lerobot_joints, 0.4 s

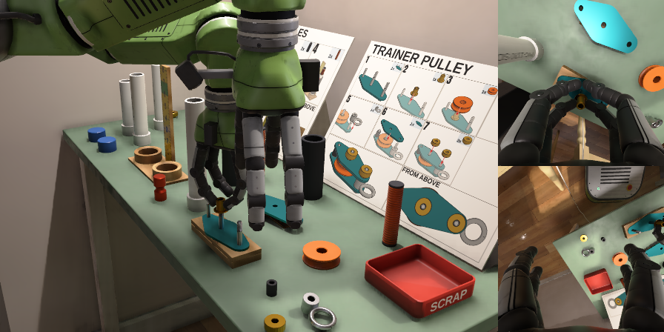R joints 14 -33 69 76 121 146 17, 402 -281 210, 0 0 -100, 0 100 0, 126, tips 18 -74 147, 18 74 147, -18 74 147, -18 -74 147. L joints -38 -10 33 73 139 119 -38, 377 -31 76, 0 2 -100, 81 -58 -1, 1, tips 18 9 145, 18 -7 144, -18 -13 147, -18 14 146. Torso joints 812. Base. Camera 325 -807 455, 10 92 -39, 99 -11 0
{"right_j1.pos": 14.4, "right_j2.pos": -33.2, "right_j3.pos": 68.6, "right_j4.pos": 76.5, "right_j5.pos": 121.4, "right_j6.pos": 146.1, "right_j7.pos": 17.0, "right_grip.pos": 100, "right_thumb_x.pos": 18.4, "right_thumb_y.pos": -73.8, "right_thumb_z.pos": 146.7, "right_index_x.pos": 18.4, "right_index_y.pos": 73.7, "right_index_z.pos": 146.7, "right_middle_x.pos": -18.4, "right_middle_y.pos": 73.7, "right_middle_z.pos": 146.7, "right_ring_x.pos": -18.4, "right_ring_y.pos": -73.6, "right_ring_z.pos": 146.7, "left_j1.pos": -38.4, "left_j2.pos": -10.3, "left_j3.pos": 32.9, "left_j4.pos": 73.4, "left_j5.pos": 138.8, "left_j6.pos": 118.9, "left_j7.pos": -37.6, "left_grip.pos": 0, "left_thumb_x.pos": 18.4, "left_thumb_y.pos": 9.3, "left_thumb_z.pos": 144.8, "left_index_x.pos": 18.4, "left_index_y.pos": -7.2, "left_index_z.pos": 144.5, "left_middle_x.pos": -18.4, "left_middle_y.pos": -13.2, "left_middle_z.pos": 146.6, "left_ring_x.pos": -18.4, "left_ring_y.pos": 13.5, "left_ring_z.pos": 146.1, "t1.pos": 812.4, "forward.pos": 0.0, "left.pos": 0.0, "turn_left.pos": 0.0}

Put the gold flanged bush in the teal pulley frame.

{"right_j1.pos": 14.4, "right_j2.pos": -33.2, "right_j3.pos": 68.6, "right_j4.pos": 76.5, "right_j5.pos": 121.4, "right_j6.pos": 146.1, "right_j7.pos": 17.0, "right_grip.pos": 100, "right_thumb_x.pos": 18.4, "right_thumb_y.pos": -73.8, "right_thumb_z.pos": 146.7, "right_index_x.pos": 18.4, "right_index_y.pos": 73.6, "right_index_z.pos": 146.7, "right_middle_x.pos": -18.4, "right_middle_y.pos": 73.6, "right_middle_z.pos": 146.7, "right_ring_x.pos": -18.4, "right_ring_y.pos": -73.6, "right_ring_z.pos": 146.7, "left_j1.pos": -38.3, "left_j2.pos": -9.5, "left_j3.pos": 31.3, "left_j4.pos": 72.6, "left_j5.pos": 140.3, "left_j6.pos": 116.2, "left_j7.pos": -36.1, "left_grip.pos": 0, "left_thumb_x.pos": 18.4, "left_thumb_y.pos": 9.9, "left_thumb_z.pos": 144.6, "left_index_x.pos": 18.4, "left_index_y.pos": -7.1, "left_index_z.pos": 144.5, "left_middle_x.pos": -18.4, "left_middle_y.pos": -6.8, "left_middle_z.pos": 144.5, "left_ring_x.pos": -18.4, "left_ring_y.pos": 7.9, "left_ring_z.pos": 144.0, "t1.pos": 812.4, "forward.pos": -0.1, "left.pos": -0.2, "turn_left.pos": 0.0}
